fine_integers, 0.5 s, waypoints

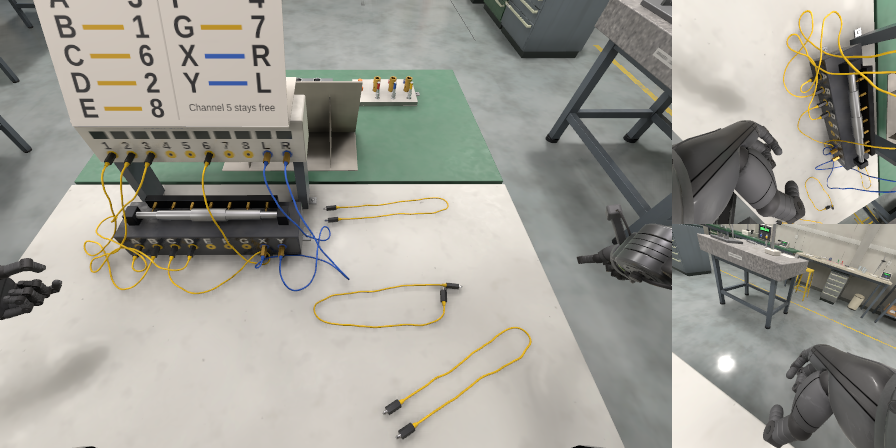R 455 -521 126, 39 18 -90, 13 -98 -14, 23, tips 13 15 91, 13 65 91, 5 37 62, -8 34 55, -18 33 50. L 361 439 238, 36 -92 -16, 0 -17 98, 23, tips 14 -15 91, 14 -64 92, 6 -37 62, -8 -34 55, -18 -33 50. Base. Head 0 53. Camera 127 0 677, 61 0 -80, 0 -100 0
45534,-52112,12580,-29096,-1471,-6129,2340,1330,1467,9074,1347,6451,9120,510,3683,6248,-831,3414,5537,-1821,3330,4999,36064,43864,23758,17224,2657,3229,2317,1357,-1452,9070,1354,-6387,9153,552,-3671,6222,-842,-3409,5514,-1799,-3305,5006,0,0,0,-16,9188

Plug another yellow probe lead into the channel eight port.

45752,-52849,11040,-29362,-344,-6237,2327,1332,1468,9081,1362,6422,9182,513,3646,6200,-834,3414,5540,-1808,3330,5008,36030,43945,23735,17216,2612,3185,2428,1325,-1371,9136,1351,-6431,9150,553,-3671,6230,-855,-3422,5434,-1778,-3306,4960,64,-31,0,-22,9180
